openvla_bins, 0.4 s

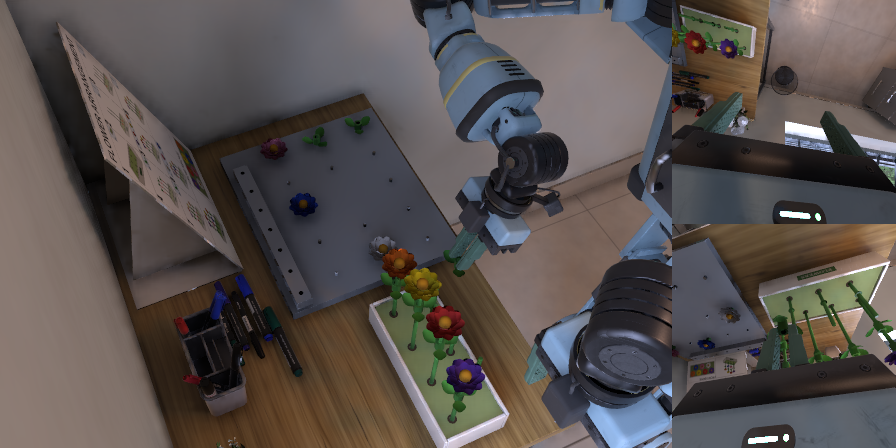R 191 50 1178, -35 66 66, 39 75 -53, 13. L 224 192 735, 1 58 82, 42 74 -53, 110. Base. Camera 1178, -1 -58 -81

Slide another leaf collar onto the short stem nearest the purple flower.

144 180 73 128 127 126 0 128 128 128 128 128 128 255 128 128 128
